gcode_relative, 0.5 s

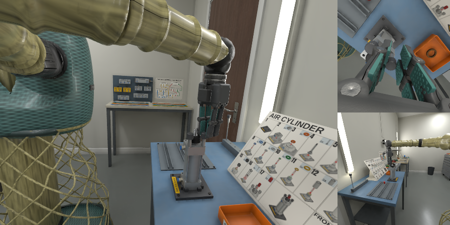R 677 -420 219, 0 0 -100, 46 -89 0, 20. Base. Camera 471 -862 376, 16 96 -22, 99 -15 6

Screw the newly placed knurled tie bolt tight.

G91 G1 X-1.1 Y-15.9 Z-0.6 A-0.2 B-0.4 C-55.3 S11.4
